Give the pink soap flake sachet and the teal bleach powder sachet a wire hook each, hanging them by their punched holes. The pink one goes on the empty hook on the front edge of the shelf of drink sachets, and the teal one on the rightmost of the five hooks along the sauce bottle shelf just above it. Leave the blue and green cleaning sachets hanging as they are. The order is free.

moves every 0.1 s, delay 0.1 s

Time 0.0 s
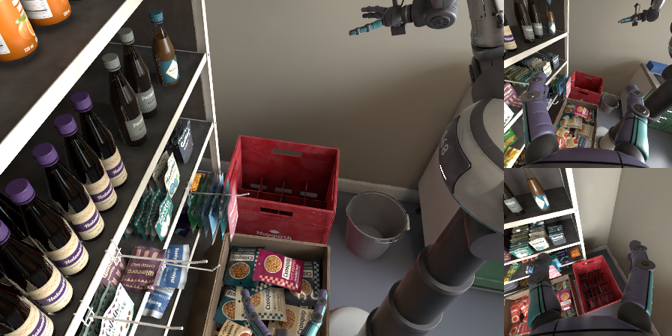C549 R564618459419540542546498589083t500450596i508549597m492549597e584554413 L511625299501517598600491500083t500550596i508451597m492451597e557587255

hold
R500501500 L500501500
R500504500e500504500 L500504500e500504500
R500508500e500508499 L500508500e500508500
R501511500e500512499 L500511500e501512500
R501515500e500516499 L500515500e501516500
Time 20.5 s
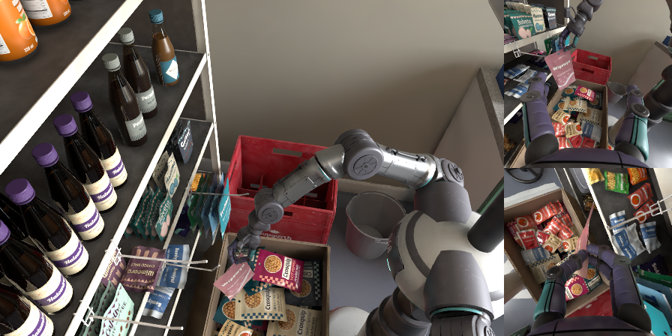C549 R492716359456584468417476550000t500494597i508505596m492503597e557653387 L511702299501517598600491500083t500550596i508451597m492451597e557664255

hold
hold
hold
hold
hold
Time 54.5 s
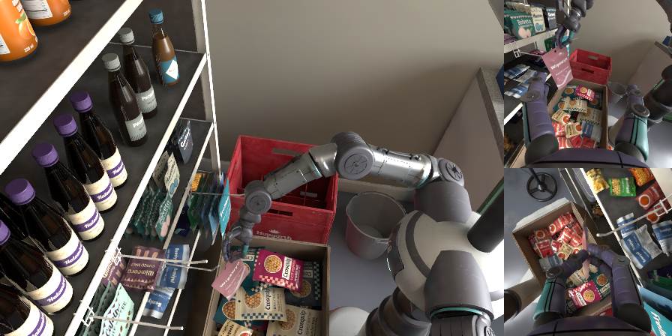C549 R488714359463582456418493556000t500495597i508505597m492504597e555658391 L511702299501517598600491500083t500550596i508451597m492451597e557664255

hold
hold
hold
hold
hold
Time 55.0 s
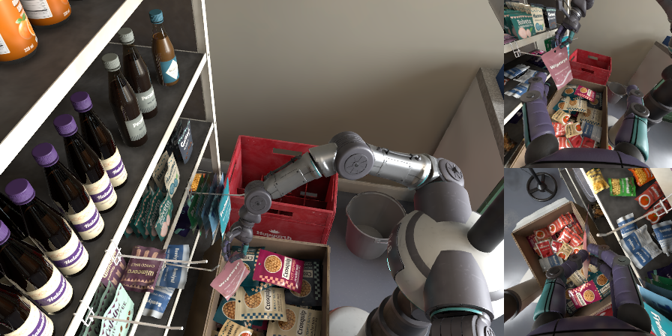C549 R488714359463582456418493556000t500495597i508505597m492504597e555658391 L511702299501517598600491500083t500550596i508451597m492451597e557664255

hold
hold
hold
hold
hold
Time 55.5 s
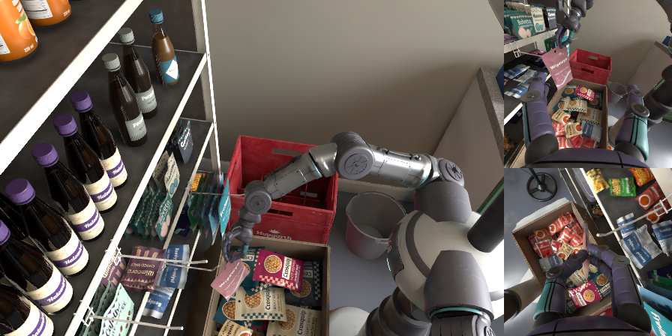C549 R488714359463582456418493556000t500495597i508504597m492504597e555658391 L511702299501517598600491500083t500550596i508451597m492451597e557664255

hold
hold
hold
hold
hold
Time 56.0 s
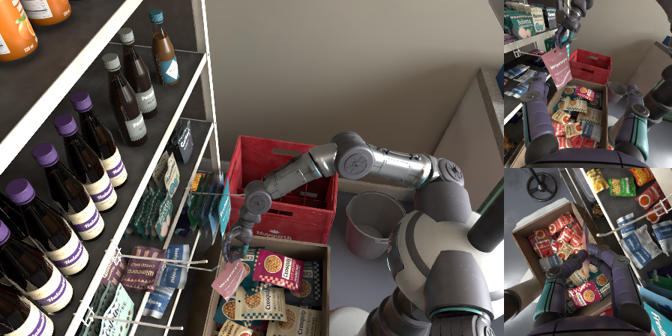C549 R488714359463582456418493556000t500495597i508505597m492504597e555658391 L511702299501517598600491500083t500550596i508451597m492451597e557664255

hold
hold
hold
hold
hold
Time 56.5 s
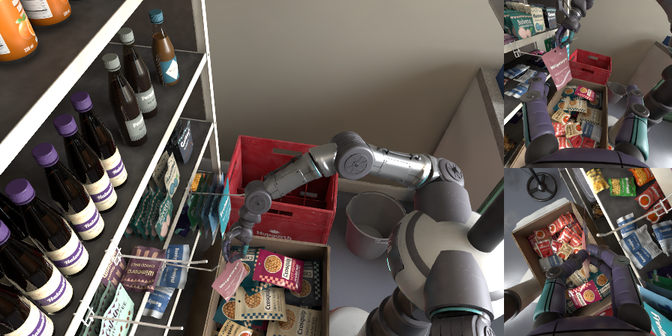C549 R488714359463582456418493556000t500495597i508504597m492504597e555658391 L511702299501517598600491500083t500550596i508451597m492451597e557664255

hold
hold
hold
hold
hold
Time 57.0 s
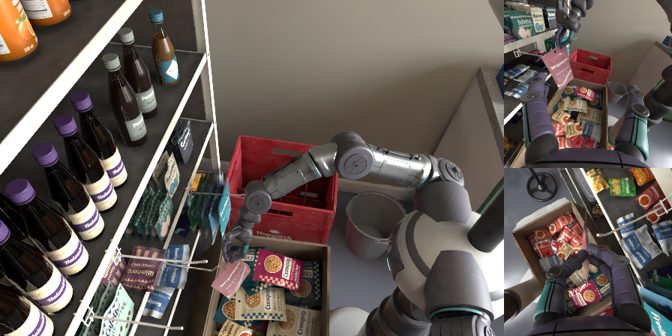C549 R488714359463582456418493556000t500495597i508504597m492504597e555658391 L511702299501517598600491500083t500550596i508451597m492451597e557664255

hold
hold
hold
hold
hold
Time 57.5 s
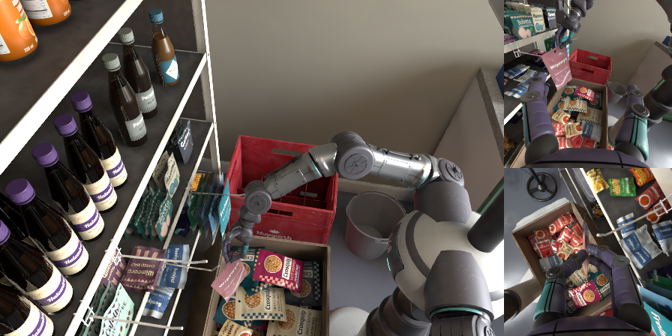C549 R488714359463582456418493556000t500494597i508504596m492503597e555658391 L511702299501517598600491500083t500550596i508451597m492451597e557664255

hold
hold
hold
hold
hold
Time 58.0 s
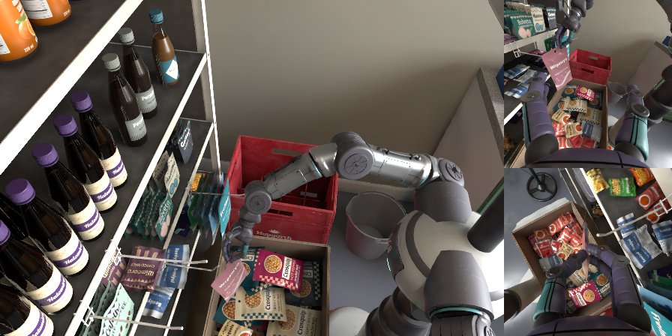C549 R488714359463582456418493556000t500494597i508504596m492503597e555658391 L511702299501517598600491500083t500550596i508451597m492451597e557664255

hold
hold
hold
hold
hold
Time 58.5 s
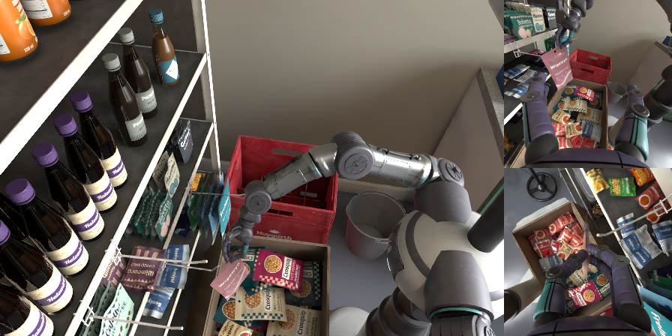C549 R488714359463582456418493556000t500494597i508504596m492503597e555658391 L511702299501517598600491500083t500550596i508451597m492451597e557664255

hold
hold
hold
hold
hold
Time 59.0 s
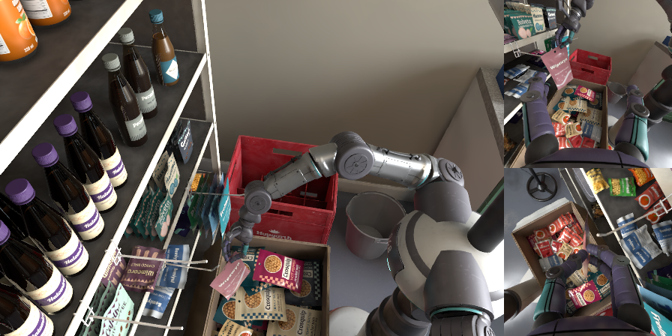C549 R488714359463582456418493556000t500494597i508504596m492504597e555658391 L511702299501517598600491500083t500550596i508451597m492451597e557664255

hold
hold
hold
hold
hold
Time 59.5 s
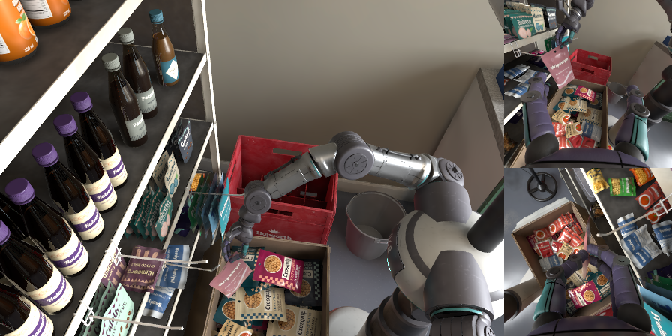C549 R488714359463582456418493556000t500494597i508504597m492503597e555658391 L511702299501517598600491500083t500550596i508451597m492451597e557664255

hold
hold
hold
R497499502
R494498504500500499500
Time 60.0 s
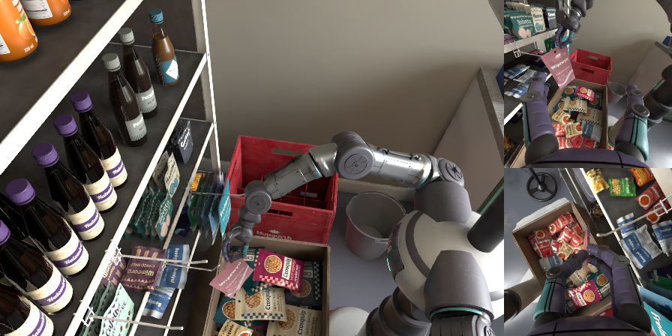C549 R488714359463582456418493556000t500494597i508504597m492503597e555658391 L511702299501517598600491500083t500550596i508451597m492451597e557664255

R494498504
R495498503
R495499503
R495500503
R495500502
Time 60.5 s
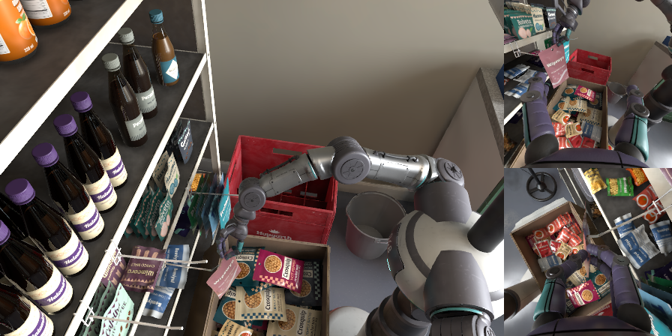C549 R485713361463582456417493556000t500494597i508504596m492504597e553662391 L511702299501517598600491500083t500550596i508451597m492451597e557664255

R495500502
R495501502
R495502501
R496504501
R497504501t500507497
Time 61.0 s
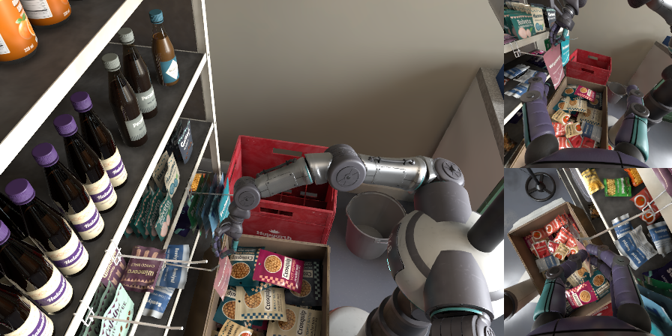C549 R482714362463582456417493556000t500494597i508504596m492504597e552668390 L511702299501518598600491500083t500550596i508451597m492451597e557664255

hold
R499500500
R500500500
hold
hold
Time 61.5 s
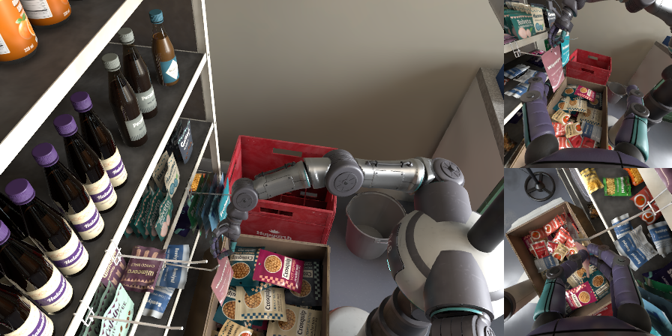C549 R481715362463582456417493556000t500495597i508505597m492504597e551670389 L511702299501517598600491500083t500550596i508451597m492451597e557664255

hold
hold
hold
hold
hold
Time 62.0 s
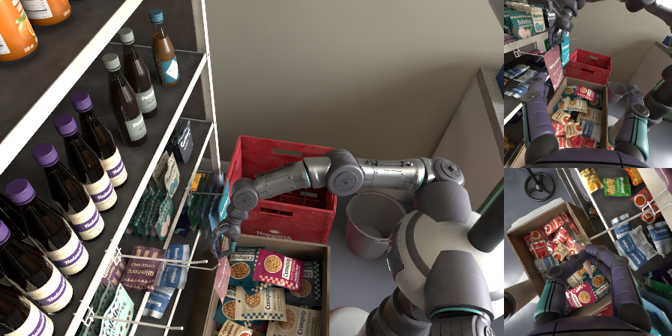C549 R481715362463582456417493556000t500496596i508503596m492504597e551670389 L511702299501517598600491500083t500550596i508451597m492451597e557664255

hold
hold
hold
hold
hold
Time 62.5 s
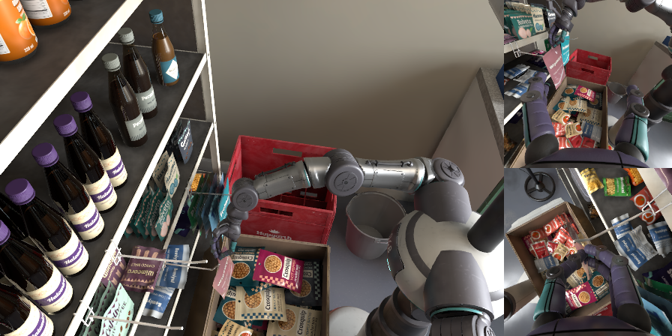C549 R481715362463582456417493556000t500493598i508502596m492500594e551670389 L511702299501517598600491500083t500550596i508451597m492451597e557664255

hold
hold
hold
R499500500499501501500
R498500500499502501500
